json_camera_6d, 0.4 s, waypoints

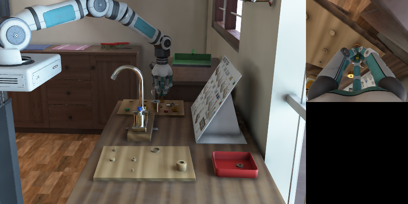R 45 -46 1795, 0 95 30, 93 11 -36, 5, tips 0 -9 148, 9 -3 148, 6 9 147, -7 9 148, -10 -2 148. Base. Camera 1352, 0 -95 -30
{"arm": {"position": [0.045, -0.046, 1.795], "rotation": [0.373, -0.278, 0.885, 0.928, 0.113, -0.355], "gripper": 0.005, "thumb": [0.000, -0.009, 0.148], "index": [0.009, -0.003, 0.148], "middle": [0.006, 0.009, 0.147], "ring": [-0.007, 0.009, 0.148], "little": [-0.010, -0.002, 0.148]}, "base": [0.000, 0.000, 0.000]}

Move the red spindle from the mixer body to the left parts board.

{"arm": {"position": [0.045, -0.045, 1.795], "rotation": [0.365, -0.277, 0.889, 0.931, 0.112, -0.347], "gripper": 0.009, "thumb": [0.000, -0.011, 0.147], "index": [0.011, -0.003, 0.148], "middle": [0.007, 0.010, 0.147], "ring": [-0.008, 0.011, 0.147], "little": [-0.012, -0.002, 0.147]}, "base": [0.000, 0.000, 0.000]}
